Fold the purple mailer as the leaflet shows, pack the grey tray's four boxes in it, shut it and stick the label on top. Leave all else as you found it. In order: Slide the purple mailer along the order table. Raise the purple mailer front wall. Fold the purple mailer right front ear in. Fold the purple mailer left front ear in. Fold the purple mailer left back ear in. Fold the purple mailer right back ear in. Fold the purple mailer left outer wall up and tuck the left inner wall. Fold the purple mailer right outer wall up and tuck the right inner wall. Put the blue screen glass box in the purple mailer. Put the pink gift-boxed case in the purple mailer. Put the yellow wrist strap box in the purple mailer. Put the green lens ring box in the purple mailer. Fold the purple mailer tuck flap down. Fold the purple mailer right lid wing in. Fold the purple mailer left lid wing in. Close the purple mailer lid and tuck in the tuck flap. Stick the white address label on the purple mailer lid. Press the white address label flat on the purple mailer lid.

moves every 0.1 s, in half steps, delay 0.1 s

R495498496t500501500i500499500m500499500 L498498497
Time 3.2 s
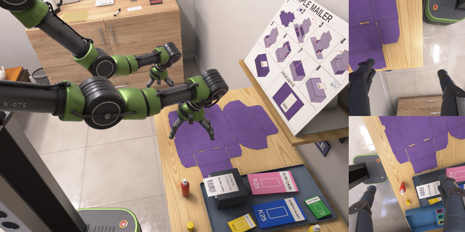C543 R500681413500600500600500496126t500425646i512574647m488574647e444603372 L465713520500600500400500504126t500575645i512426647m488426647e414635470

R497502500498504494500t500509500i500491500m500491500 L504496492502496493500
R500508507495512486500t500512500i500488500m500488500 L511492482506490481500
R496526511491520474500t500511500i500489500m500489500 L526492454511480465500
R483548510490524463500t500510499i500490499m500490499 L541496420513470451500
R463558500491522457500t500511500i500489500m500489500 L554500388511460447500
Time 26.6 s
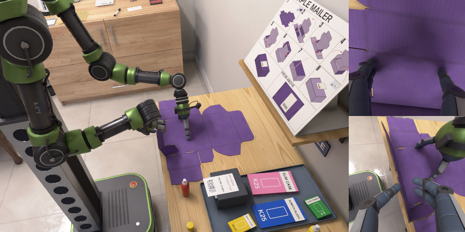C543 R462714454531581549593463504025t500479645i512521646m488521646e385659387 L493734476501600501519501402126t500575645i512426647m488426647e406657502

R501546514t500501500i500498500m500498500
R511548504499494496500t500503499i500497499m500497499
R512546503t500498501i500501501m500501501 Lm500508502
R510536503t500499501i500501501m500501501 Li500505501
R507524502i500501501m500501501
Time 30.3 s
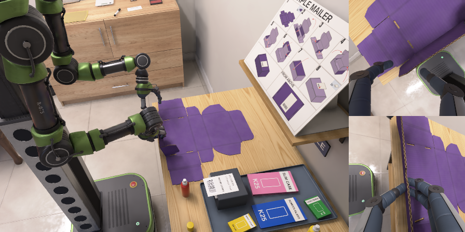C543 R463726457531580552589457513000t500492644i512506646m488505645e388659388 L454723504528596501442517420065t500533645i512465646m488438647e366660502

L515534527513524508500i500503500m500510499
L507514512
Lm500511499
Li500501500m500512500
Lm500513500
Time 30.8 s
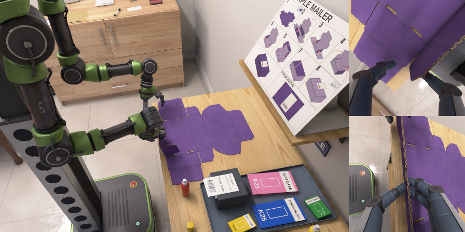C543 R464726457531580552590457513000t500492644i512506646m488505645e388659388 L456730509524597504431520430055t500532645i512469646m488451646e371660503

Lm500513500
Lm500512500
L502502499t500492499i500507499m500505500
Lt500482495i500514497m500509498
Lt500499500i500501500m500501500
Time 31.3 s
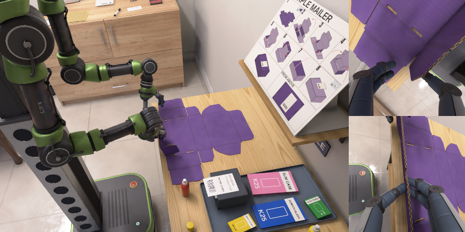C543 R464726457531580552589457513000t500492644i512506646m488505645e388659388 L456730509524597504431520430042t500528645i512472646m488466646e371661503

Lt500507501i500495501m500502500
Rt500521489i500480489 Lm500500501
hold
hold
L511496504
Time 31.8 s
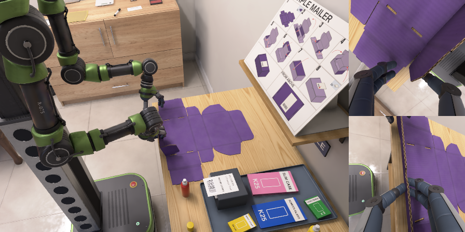C543 R464726457531580552589457513000t500492644i512506646m488505645e388659388 L457730509524597504431520430044t500531645i512470646m488469646e371661503

L524492509
L534490512
L537490513499498498500
L543488511489490496500
L545486507478482491500
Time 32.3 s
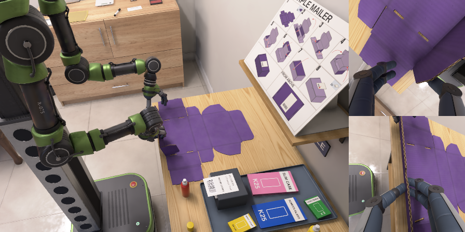C543 R464726457531580552589457513000t500492644i512506646m488505645e389659388 L462728511525597504432520430045t500532645i512470646m488470646e377661504

L541488502472474489500
L529492496470472490500
L521494492468472491500
L516496488470472493500t500499501
L514496485469470495500
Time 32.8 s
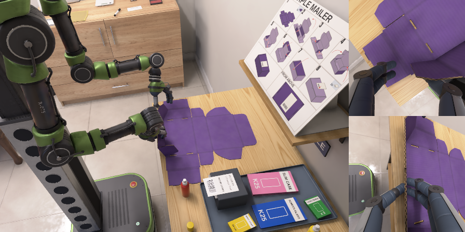C543 R464727457531580552589457513000t500491644i512506646m488504645e389659388 L470727510532594489447508415045t500532645i512470646m488470646e380661504

L510498480470468500500
L508498477471466504500
L505500474472466506500
L501500472474466509500
L497502470478466514500
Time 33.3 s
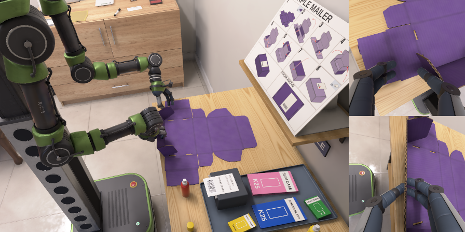C543 R464727457531580552590457513000t500491644i512506646m488504645e389659388 L473726506535591477469488406044t500531646i512470646m488470646e379661504

L493502468481468519500t500501499
L491502467484468522500
L486504458485464531500
L482506451488460541500
L480504455490466544500t500502500
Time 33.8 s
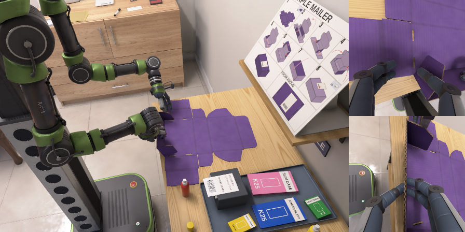C543 R464727457531580552590457513000t500491644i512506646m488504645e389659388 L471727498526593472498472404044t500531645i512470646m488470646e377661503

L480502465495476541500
L481502474497482537500
L481502477498486534500
L478504477501490532500t500502501
L475504476505496526500
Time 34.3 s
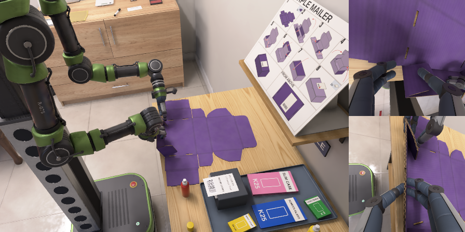C543 R464727457531580552590457513000t500491644i512506646m488504645e388659388 L466728491502596472523472407045t500532645i512470646m488470646e379661504

Rt500522488m500485492 L480502483503500518500t500501501
hold
hold
L497500500500502497500
L507490510504510485500
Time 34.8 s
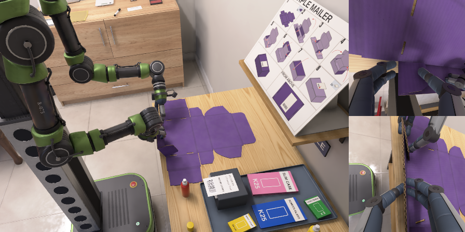C543 R463727456530580552590458513000t500491644i512505645m488505645e388659388 L464728489493596473527476407045t500532646i512470646m488470646e380661504

L519478519506520471500
L523470528506526464500t500499500
L517468530505526466500
L513470531505524469500
L510468530503522470500
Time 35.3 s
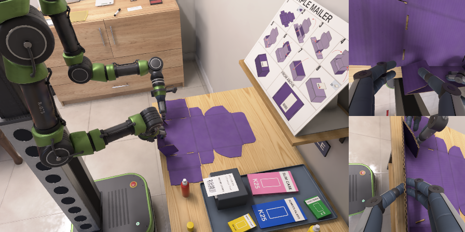C543 R463727457530580552590457513000t500491644i512505645m488505645e388659388 L467723493509597476508475403045t500532646i512470646m488470646e378661504

L505468531504522475500t500500499
L500464530505522479500
L496462528506522481500
L503464530503520483500t500502500i500498500m500498500
L543474545483510487500
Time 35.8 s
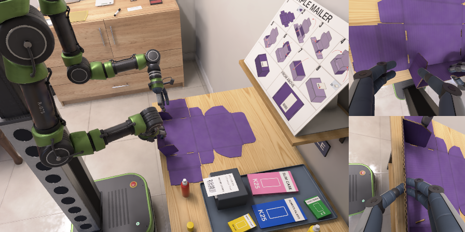C543 R463727457530580552590457513000t500491644i512505645m488505645e389659388 L469716500522595476488479403045t500532645i512470646m488470646e377661503

L591488562462498493500t500502500i500497500
L623512566452490498500m500498500
L630532558454490502500
L616544543462490506500
L597546533469492505500
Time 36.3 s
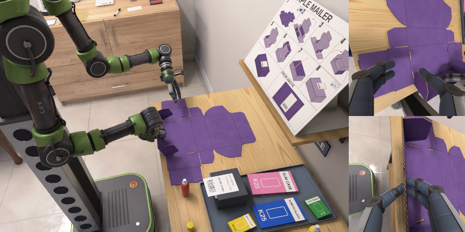C543 R464727457530580552590458513000t500491644i512505645m488505645e389659388 L490717511526584453488454412049t500534645i512467646m488467646e405657517

L564540520478492507500
L538534512485492503500
L518522504492494503500
hold
hold
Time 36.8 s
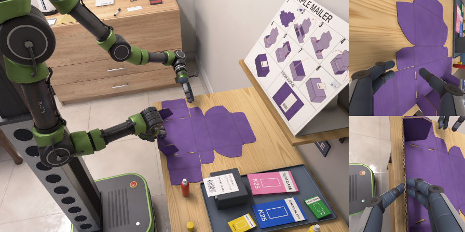C543 R464727457530580552590457513000t500491644i512505645m488505645e388659388 L502724515526577442494441419050t500534645i512467646m488467646e422648527

hold
hold
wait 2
L496498498
hold
hold
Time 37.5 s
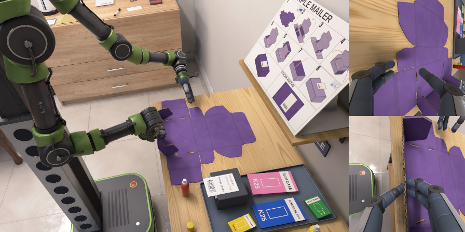C543 R464727457530580552590457513000t500491644i512505645m488505645e388659388 L502725515526577442495441419050t500534645i512467646m488467646e422649526

hold
R499484498 L503506498
R499464498 L508514497500502500500
R502440499 L508520494
R504430499 L505518494
R506434501 L501512492
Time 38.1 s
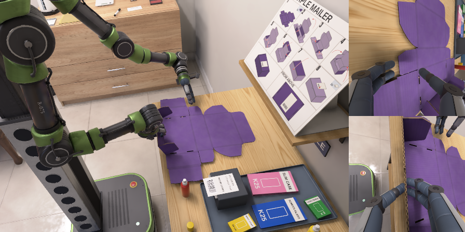C543 R464720457530580552590458513000t500491644i512505645m488505645e388659388 L503727514526577442494441419050t500534645i512467646m488467646e427645528

R506448501 L499504488
R503466500 L499500478
R500482500 L501498467
L502498459
L502498456
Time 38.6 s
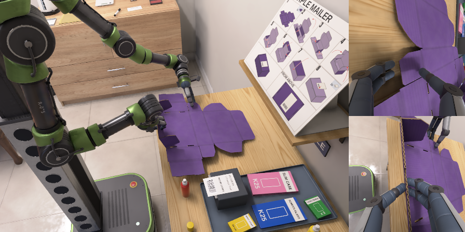C543 R465712457530580552590458513000t500491644i512506645m488505645e388659388 L504728510526577442494441419050t500534645i512467646m488467646e426647526

R499500498 L501498467
R497504500 L500498480
R496522498
R492540499
R492556499
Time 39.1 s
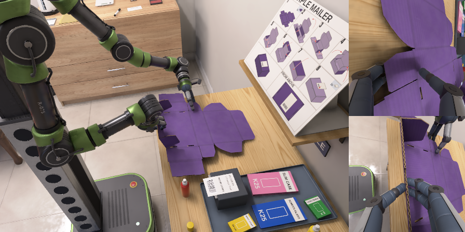C543 R465714457530580552590458513000t500491644i512505645m488505645e388659388 L504729505526577442494441419050t500534645i512467646m488467646e424648523

R492560499 L499496498
R493552498
R496538498
Li500501500
hold
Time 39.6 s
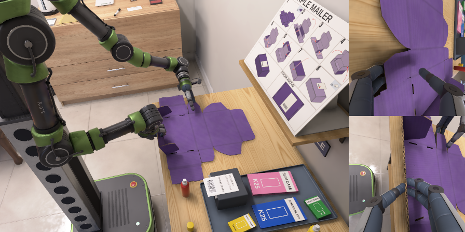C543 R463725457530580552590457513000t500491644i512505645m488505645e388659388 L504728505526577442494441419050t500534645i512466646m488467646e424648523

hold
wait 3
R498500497
hold
hold
hold
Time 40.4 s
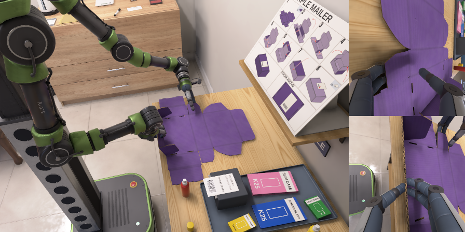C543 R463725456530580552590457513000t500491644i512506646m488505645e388659388 L504728505526577442494441419050t500534645i512467646m488467646e424648523

Rt500518491i500485493m500488494
Rt500506497i500495498m500496498
Rt500499500i500501500m500501500 Li500502500
Rt500498500i500502500m500502500
Rt500497500i500503500m500503500
Rt500496500i500504500m500504500
Rt500491500i500509500m500509500
Rt500494501m500509501 Li500501500
Ri500507501 Li500500501
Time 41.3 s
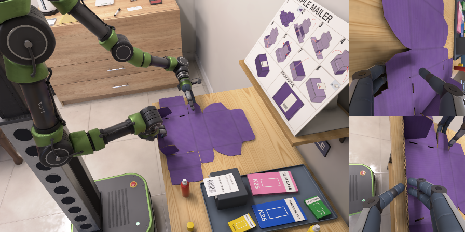C543 R463725456530580552590457513012t500483644i512513646m488512645e388659388 L504728505526577442494441419049t500534645i512468646m488467646e424648523

Rm500504501
R497496500t500498501i500504501m500504501
R491482494t500498500i500503500
R483464487t500497500i500503500m500504500
R477448482
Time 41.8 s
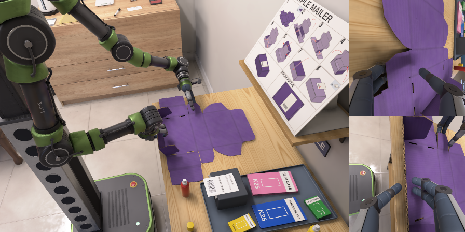C543 R463724456530580552590458513022t500480646i512519647m488519647e386659387 L504728505526577442494441419050t500534645i512467647m488467646e424648523

R477440482501504502500t500496500i500504500m500504500 Li500500499
R497446492508524507500t500497500i500503500
R524456505516550511500t500496500i500504500m500504500
R543472515519568516500t500489500i500511500m500511500
R553480518521576515500t500496500i500504500m500504500
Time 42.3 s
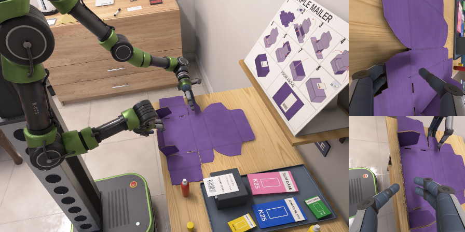C543 R463713455536579550592461495032t500475645i512524647m488524647e383658386 L504728505526577442494441419050t500534645i512467647m488467646e424648523

R554494520519576516500t500490500i500510500m500510500
R551506519517578517500t500497500i500503500m500503500
R549524519516578518500t500489500i500511500m500511500
R545538517511578519500t500497500i500503500m500503500
R542550516511578519500t500490500i500511500m500510500
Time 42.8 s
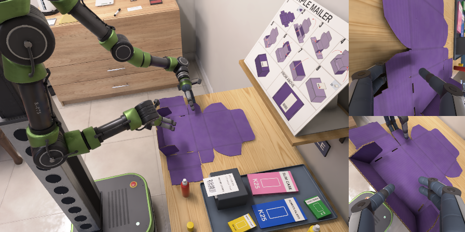C543 R475714459551579534576477440055t500463646i512535647m488535647e386659386 L504728505526577442494441419050t500534645i512467647m488467646e424648523

R539558516510578520500t500485500i500516500m500516500
R533562515510578520500t500477500i500524500m500524500
R528562511511572519500t500480500i500520500m500520500
R518554507509550513500i500512499m500512499
R507544502505526506500m500505499
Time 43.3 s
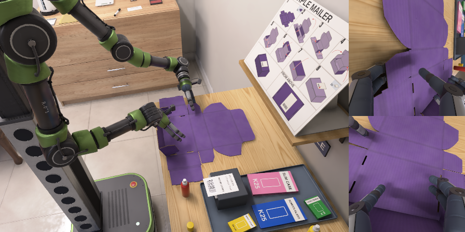C543 R483727461551586510533491406102t500440646i512559647m488559647e393660389 L504728505526577442494441419050t500534645i512467647m488467646e424648523

R500534500
R496526498
R498522497 L497496500
R498520497 Li500502499
R498520497
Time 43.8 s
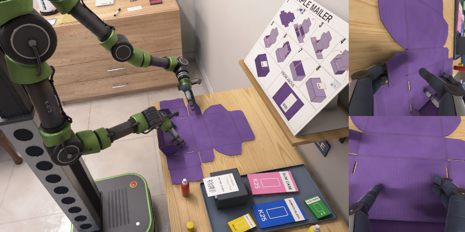C543 R484732462550586509527494404108t500436646i512562646m488562647e394660390 L504728505526577442494441419050t500534645i512466647m488467646e424648523

Rt500501500 Li500503499
hold
Li500503500
Li500503500
Li500501500
Rm500499501 L498486497506494501500t500496500i500503500m500503500
